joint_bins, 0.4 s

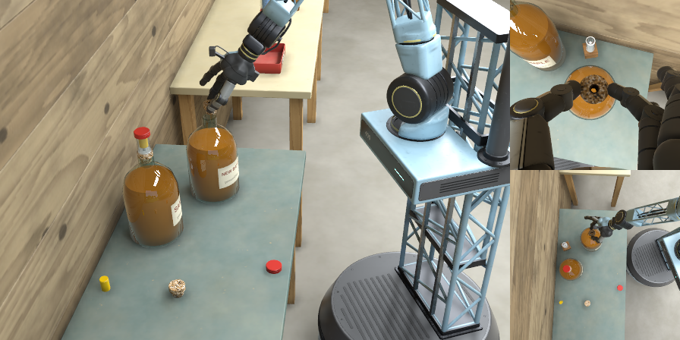R joints 58 12 22 134 88 9 -21, 571 -308 327, 58 -15 -80, -21 -98 3, 36, tips 0 -32 175, 30 95 176, 0 28 178, -30 95 176. Torso joints 481. Camera 865 1389 1254, -20 -80 -57, -96 26 -3

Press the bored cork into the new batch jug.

118 135 120 128 180 127 76 37 128 128 128 128 128 128 128 128 128 128 128 128 128
